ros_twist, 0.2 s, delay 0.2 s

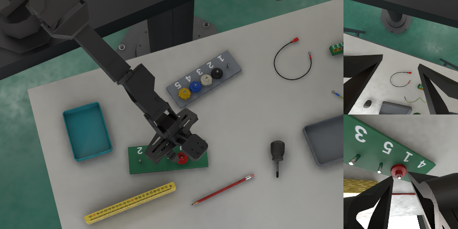R 599 -240 41, 33 15 -93, -40 92 1, 28. L 313 112 172, -5 1 -100, 5 100 1, 66. Camera 951 -413 1416, -31 13 -94, 42 91 -1

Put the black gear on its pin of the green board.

right_twist: {linear: {x: -0.130, y: 0.145, z: 0.043}, angular: {x: 0.00, y: 0.00, z: 0.33}}
right_gripper: {position: 0.028}
left_twist: {linear: {x: 0.000, y: 0.000, z: 0.000}, angular: {x: 0.00, y: 0.00, z: 0.00}}
left_gripper: {position: 0.066}
